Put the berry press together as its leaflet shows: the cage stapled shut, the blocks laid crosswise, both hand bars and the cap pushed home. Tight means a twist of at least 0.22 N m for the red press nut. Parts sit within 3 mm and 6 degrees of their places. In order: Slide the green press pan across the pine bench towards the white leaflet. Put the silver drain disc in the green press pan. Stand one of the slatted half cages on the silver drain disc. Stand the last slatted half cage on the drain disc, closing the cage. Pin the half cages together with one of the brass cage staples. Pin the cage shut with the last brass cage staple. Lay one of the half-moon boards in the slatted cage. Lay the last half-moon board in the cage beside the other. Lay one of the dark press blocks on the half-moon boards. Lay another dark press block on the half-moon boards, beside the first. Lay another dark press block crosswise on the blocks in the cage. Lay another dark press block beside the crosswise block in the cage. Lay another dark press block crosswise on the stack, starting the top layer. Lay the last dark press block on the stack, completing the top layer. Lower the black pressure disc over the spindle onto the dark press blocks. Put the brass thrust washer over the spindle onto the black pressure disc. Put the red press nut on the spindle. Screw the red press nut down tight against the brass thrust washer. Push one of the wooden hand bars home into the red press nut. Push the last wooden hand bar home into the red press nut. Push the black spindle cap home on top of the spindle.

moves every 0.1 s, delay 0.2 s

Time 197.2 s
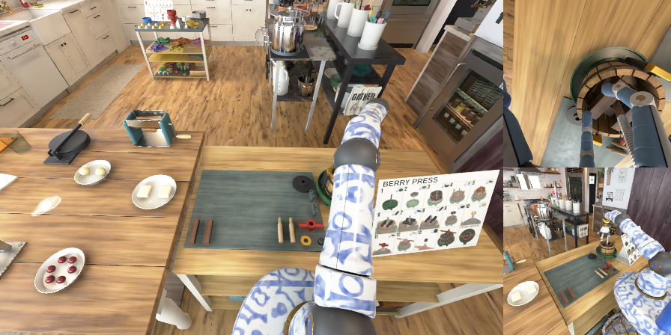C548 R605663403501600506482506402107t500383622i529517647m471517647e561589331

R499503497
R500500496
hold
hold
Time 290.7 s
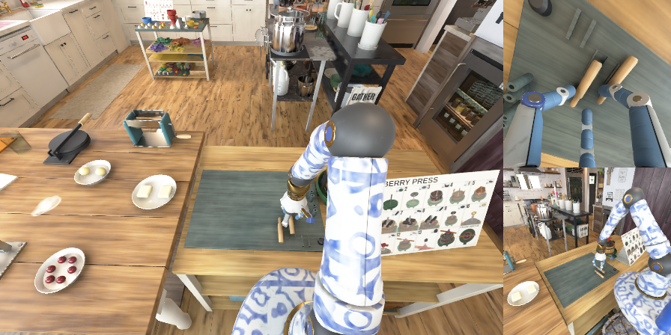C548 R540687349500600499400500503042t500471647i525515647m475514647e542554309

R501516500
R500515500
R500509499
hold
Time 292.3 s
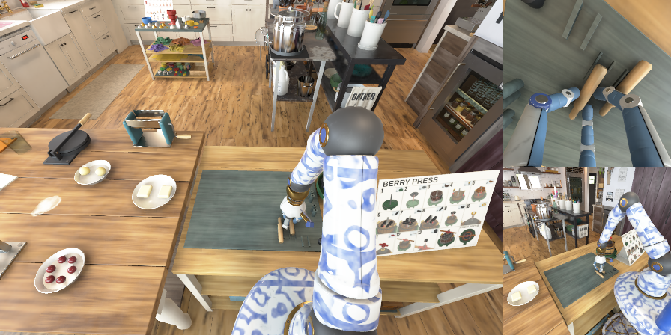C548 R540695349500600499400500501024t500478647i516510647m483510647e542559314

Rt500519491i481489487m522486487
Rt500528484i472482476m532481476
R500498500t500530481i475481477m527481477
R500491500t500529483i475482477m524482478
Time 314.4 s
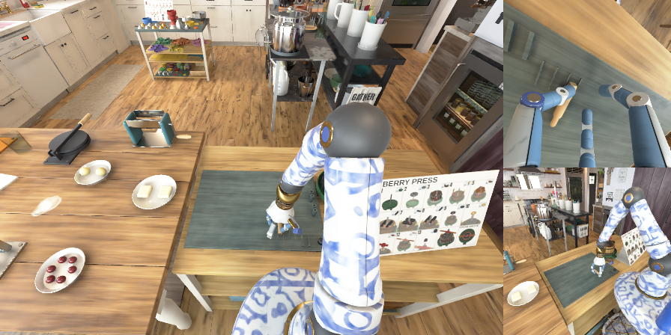C548 R525688339489599491401489505042t500471646i525514647m475514647e540554309

R505501515504500495500
R503501510503500496500
R502500506
R501500503501500499500
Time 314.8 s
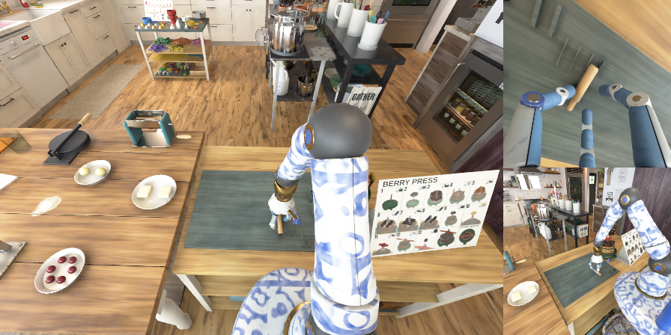C548 R528688348498600498400499504042t500471646i525514647m475514647e534554310

hold
hold
hold
R500504500
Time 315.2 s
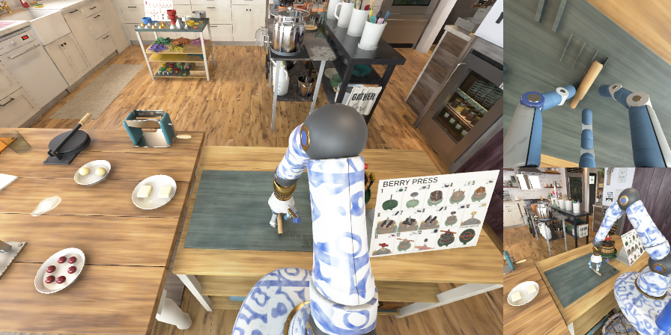C548 R529688350500600499400500504042t500471646i525514647m475514647e533555310

R500508500501499500500
R500512500
R501514500501499500500
R500512500
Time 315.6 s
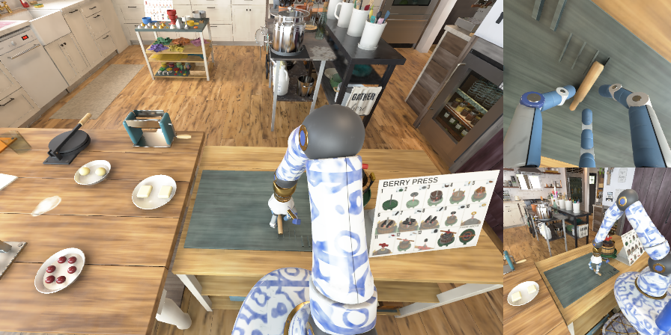C548 R529690350500600500400500503042t500471646i525514647m475514647e533556311

R500507500
R500503499
R500501500
hold
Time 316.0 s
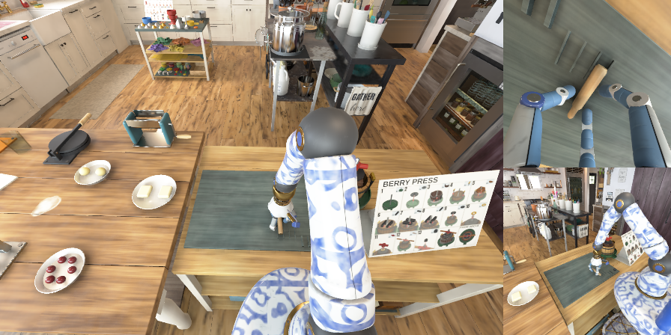C548 R529695350500600500400500502042t500471646i525514647m475514647e532559314

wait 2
Rt500504501i495497500m505497500
hold
Rt500505500i495497500m505497500
Rt500506500i495497500m505497500
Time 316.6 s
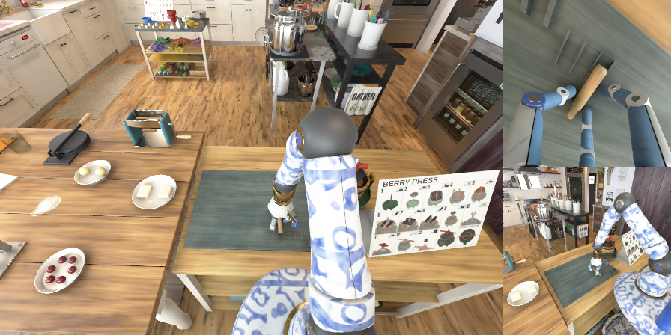C548 R529695350500600500400500502037t500473647i523513647m477513647e532559314

Rt500506500i495497500m505497500
Rt500505500i495497500m505497500
Rt500500499i495497499m506497499
Ri499500499m506496499
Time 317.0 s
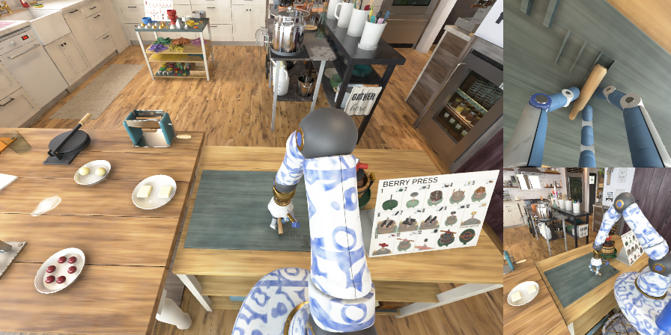C548 R529695350500600500400500502025t500478647i517510647m482510647e532559314

Rm506496499
Rm505496500
Rt500507498i493496497m506495496
Rt500519492i479488488m519488486
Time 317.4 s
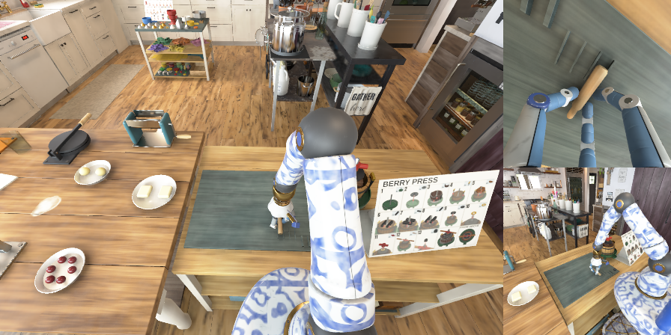C548 R529695350500600500400500502021t500477647i515509646m488508647e532559314

Rt500528484i469482476m529482474
Rt500530482i472482475m528480473
R500495500t500530482
R500485500
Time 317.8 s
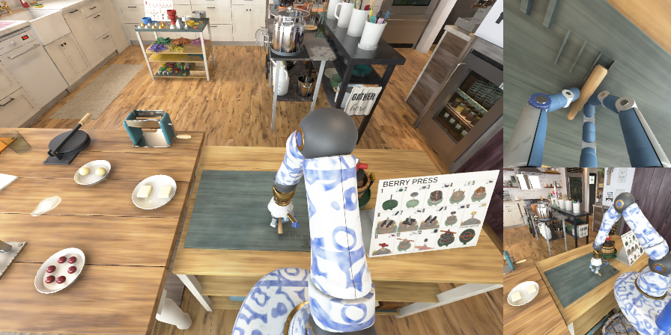C548 R529695350500600500400500502008t500480646i506506642m496506643e532559314

R500472500e498482481
R500458500
R499449500
R500445500
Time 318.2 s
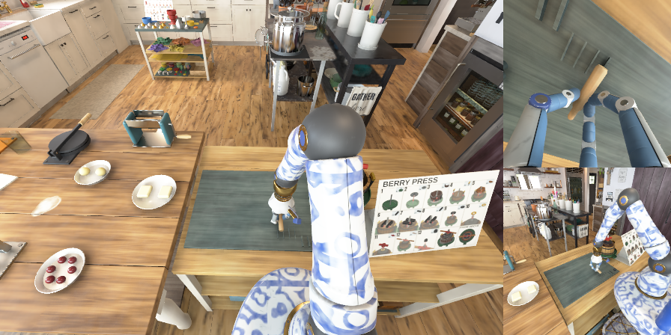C548 R529686350500600501400500502008t500480646i506506642m496506643e532555310

R500444500
R500444501
R504448502499505500500
R510456503499514500500
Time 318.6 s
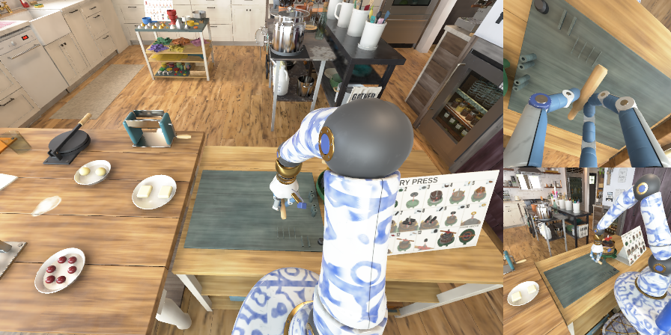C548 R528662350500600501400500502008t500480646i506506642m496506643e534543293

R516469505499521500500
R519484506499526500500
R521494507499528500500
R521497507499528500500
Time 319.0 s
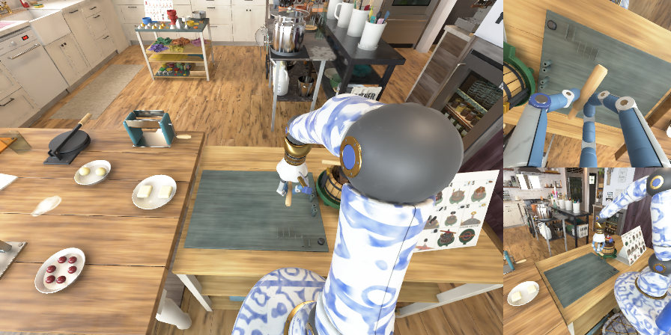C548 R533645351500600501403500526008t500480646i506506642m496506643e536538283

R520497507500528500500
R520497506500528500500
R520496506500528500500
R521497506500528500500
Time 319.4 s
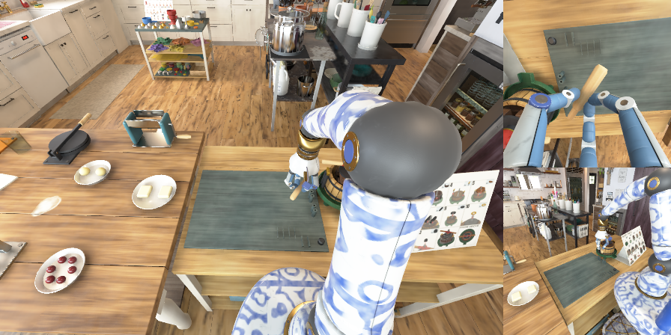C548 R542643354500600500423500564008t500480646i506506642m496506643e538539284

R521497506500528499500
R520497506500528499500
R520497506500528500500
R521497506500528500500
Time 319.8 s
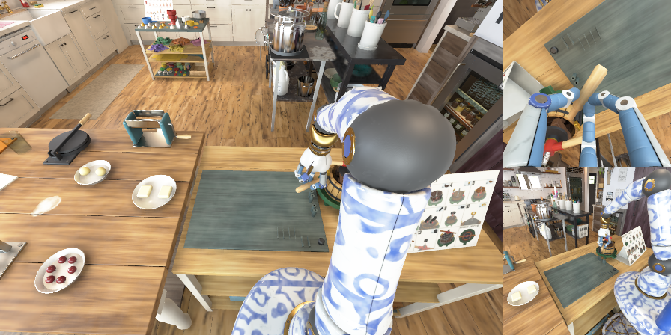C548 R552642357500600500458500591008t500480646i506506642m496506643e539540286

R520497506500528500500
R520496506501528500500
R520497506501528500500
R520497505500528500500
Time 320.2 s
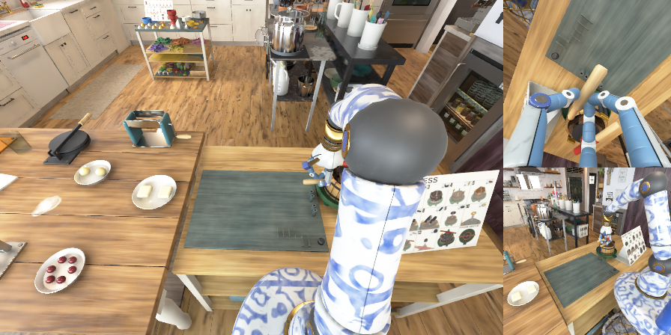C548 R561641359500600500501500600008t500480646i506506642m496506643e540541290

R520497506500528500500e498505510
R521497506500528500500
R520496506500527500500
R521497506500528499500
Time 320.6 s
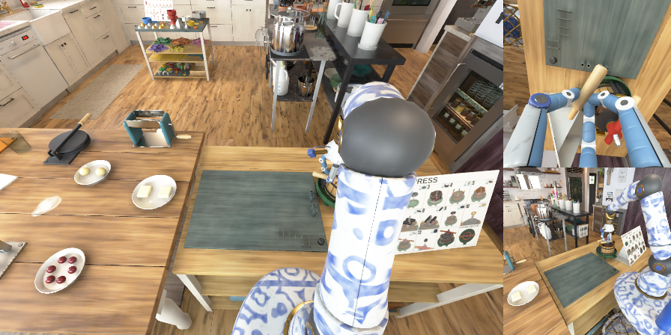C548 R570639362500600500543500590008t500480646i506506642m496506643e540543293

R520497506500528499500
R520497506501528500500
R520497506501528500500
R520497506500528500500
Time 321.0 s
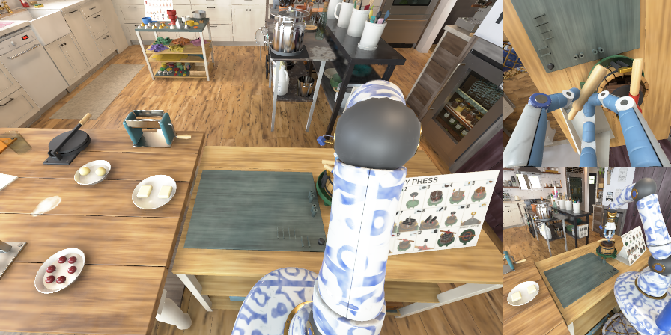C548 R579638364500600500577500564008t500480646i506506642m496506643e541546298

R520497506500528500500
R520497506501528499500
R520497505500527499500
R520497506500527500500
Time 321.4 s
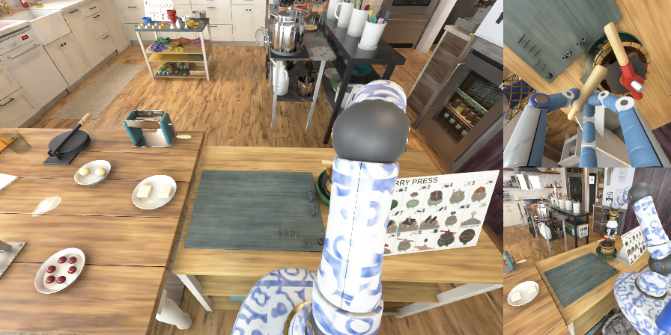C548 R588637367500600500597500525008t500480646i506506642m496506643e542549303

R521497506501528500500
R520497506501528500500
R520497505500528500500
R520497506500528500500
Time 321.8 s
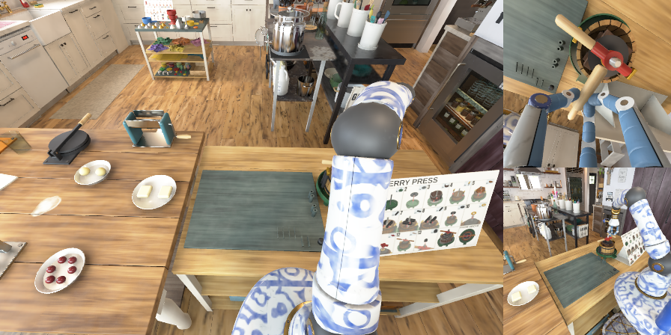C548 R597635370500600500598500482008t500480646i506506642m496506643e545553309

R520497506500528500500
R521497506501528499500
R520497506501528499500
R520497505500528500500
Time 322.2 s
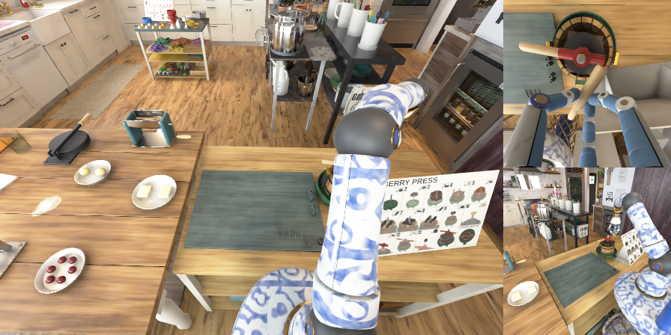C548 R606634372500600499581500442008t500480646i506506642m496506643e549559314

R520497506500528500500
R521497506500528500500
R520497506501528500500
R520497506501528500500
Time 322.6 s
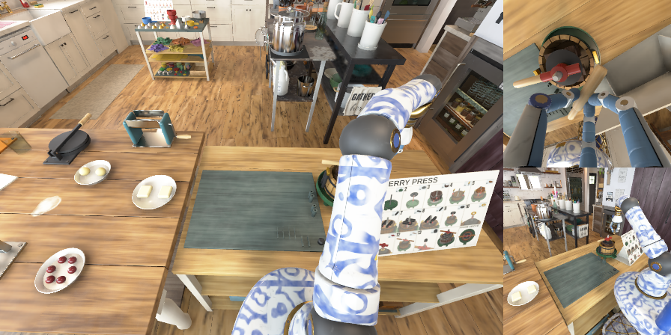C548 R615633375500600499549499413008t500480646i506506642m496506643e554566319

R520497506500528500500
R520499506500528500500
R518511505501525500500
R515529503501520500500
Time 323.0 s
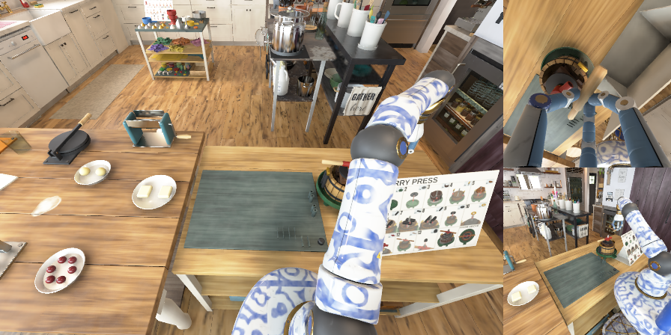C548 R623631378500600499508499400008t500480646i506506642m496506643e563573322

R509538502500513499500e501517510
R504536501e496513510
R500527501
R500517500
